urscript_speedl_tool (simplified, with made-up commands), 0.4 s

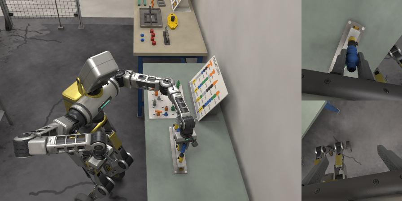R -177 1099 677, 0 100 0, -50 0 -86, 110. L 223 1251 918, 0 100 0, -97 0 -23, 24. Base. Camera 2193, 2 70 72, 100 -3 0

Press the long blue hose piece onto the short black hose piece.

right: speedl(in_tool([0.000, 0.000, 0.000, 0.00, 0.00, 0.00]), a=5)
right: rq_move(0)
left: speedl(in_tool([0.001, 0.001, 0.022, 0.01, 0.00, 0.00]), a=5)
left: rq_move(255)
set_base([0.000, 0.000, 0.000])
